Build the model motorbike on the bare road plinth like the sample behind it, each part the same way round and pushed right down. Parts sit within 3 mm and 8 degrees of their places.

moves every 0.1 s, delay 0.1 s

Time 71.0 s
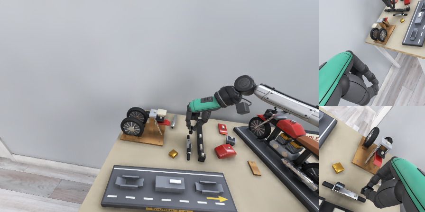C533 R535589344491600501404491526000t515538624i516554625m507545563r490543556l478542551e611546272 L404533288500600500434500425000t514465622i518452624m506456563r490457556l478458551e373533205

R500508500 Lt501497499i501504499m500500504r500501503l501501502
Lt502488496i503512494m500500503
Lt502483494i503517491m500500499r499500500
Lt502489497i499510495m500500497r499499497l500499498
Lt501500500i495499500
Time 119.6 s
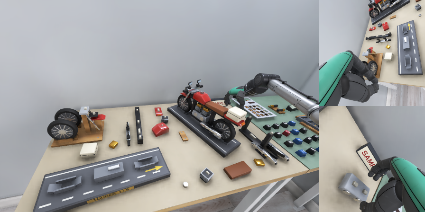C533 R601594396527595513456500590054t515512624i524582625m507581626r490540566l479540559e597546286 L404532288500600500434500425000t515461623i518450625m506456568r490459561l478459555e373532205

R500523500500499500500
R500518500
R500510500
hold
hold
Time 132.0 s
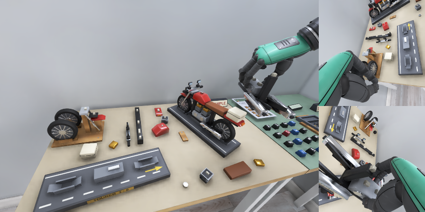C533 R564538339506595530402501518031t513522624i524568625m505569625r490543556l478542551e618536262 L404533288500600500434500425000t515461623i518450625m506456568r490459561l478459555e373533205

R447500482499515501500
R447499482499515501500e492498514
R447498482499516501500e488496519
R447499482499516501500e483494524
R447499481499516501500
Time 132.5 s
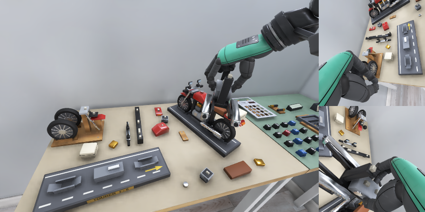C533 R536538329514596526411501546031t513522624i524568625m505569625r490543556l478542551e612534270 L404533288500600500434500425000t515461623i518450625m506456568r490459561l478459555e373532205

R448499481499516501500
R448499482499516501500
R447499482499515501500
R447499481500515501500e453485532
R447499481500515501500e448482528
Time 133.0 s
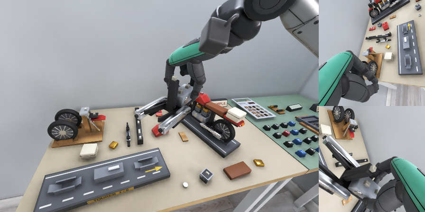C533 R508538320520596521428500569031t513522624i524568625m505569625r490543556l478542551e592529288 L404533288500600500434500425000t515461623i518450625m506456568r490459561l478459555e373532205

R447499481499515501500t503539485e445480523
R446498481499514501500e442475516
R447502480500513501500e445468507
R449509481500513501500e448468501
R455520484500512501500e453474496
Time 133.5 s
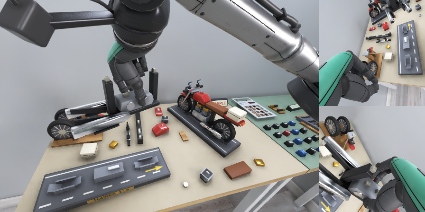C533 R479540310524596514449500586031t512522624i524568625m505569625r490543556l478542551e562515296 L404533288500600500434500425000t515461623i518450625m506456568r490459561l478459555e373533205

R467535488500511501500e465489498
R480550493499510501500e475506503
R491556498499508501500e486518506
R498556499500505501500e492523507
R500552499e497521506
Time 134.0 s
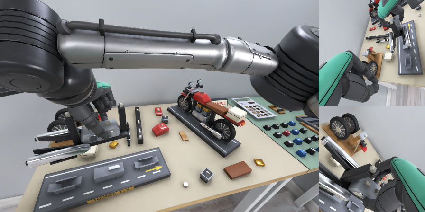C533 R469566306526596510464500593031t512522624i524568625m505569625r490543556l478542551e550518297 L404533288500600500434500425000t515461623i518450625m506456568r490459561l478459555e373533205

R500546499m500479491
R500535500
R501524499
R501511499
hold
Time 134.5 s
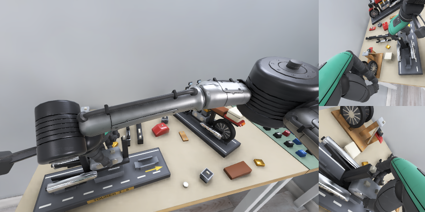C533 R469583306525596510464500593031t512522624i524568625m505569625r490543556l478542551e549525299 L404533288500600500434500425000t515461623i518450625m506456568r490459561l478459555e373533205

hold
hold
hold
R500499500500501500500
R501501499500503501500
R501503499500504501500
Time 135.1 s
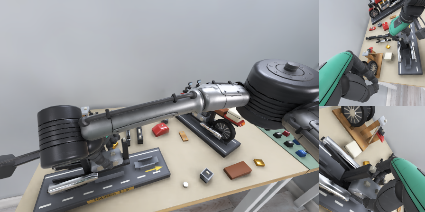C533 R469583306525596510466499594031t512522624i524568625m505569625r490543556l478542551e548525299 L404533288500600500434500425000t515461623i518450625m506456568r490459561l478459555e373533205

R501504499501504501500
R500503499t506539485i497480493m500479491
R500503499500501500500
R500503499
R500503500
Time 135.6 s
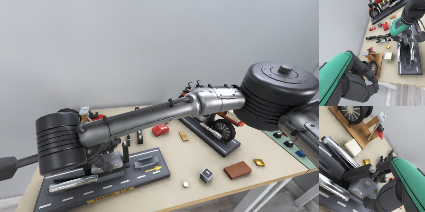C533 R469586306525596509470499595031t513522624i522568625m506568625r490543556l478542551e547527299 L404533288500600500434500425000t515461623i518450625m506456568r490459561l478459555e373533205

R500502500
R500502499
R500502499
hold
hold
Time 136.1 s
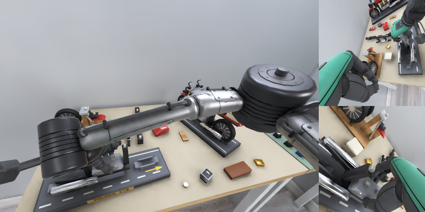C533 R469587306525596509469499595031t513522624i522568625m506568625r490543556l478542551e547528299 L404533288500600500434500425000t515461623i518450625m506456568r490459561l478459555e373533205

R501501500
R501503500
R500506500
R500508500
R501509500
R502509500
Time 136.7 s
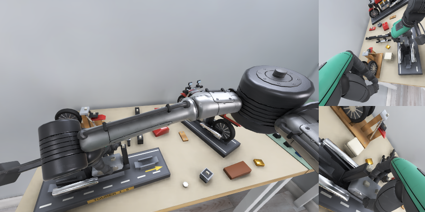C533 R469588306525596510469498595031t512522624i522568625m506568625r490543556l478542551e547528299 L404533288500600500434500425000t515461623i518450625m506456568r490459561l478459555e373533205

R501509500
R501510500
hold
R501510499
R501510499t508540485i499482494m499480492
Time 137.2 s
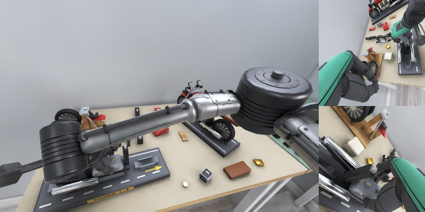C533 R469589307525596510470498595031t511522624i522568625m505568625r490543556l478542551e547529300 L404533288500600500434500425000t515461623i518450625m506456568r490459561l478459555e373533206

R501511499
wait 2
R501505500499500500500
R500501500t506531491i499486496m501485495
R500501500500500500500t502511498i500495499m500495499
R500501499t499500500i500501500m499500500
R500501499t499499500i500501500m499501500
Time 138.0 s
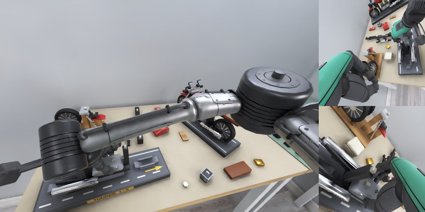C533 R469588306525596510470498595033t511520624i523568625m505569625r490543556l478542551e547529299 L404533288500600500434500425000t515461623i518450625m506456568r490459561l478459555e373532205

Rt500499500i500502500m500501500
Rt500498500i500502500m500502500
Rt501495500i500506500m500505500r500499501l500499501
Rt503495500i500507500m501508500r500499502l500500503
Rt503498500i501505500m501505500r500498506l500498505
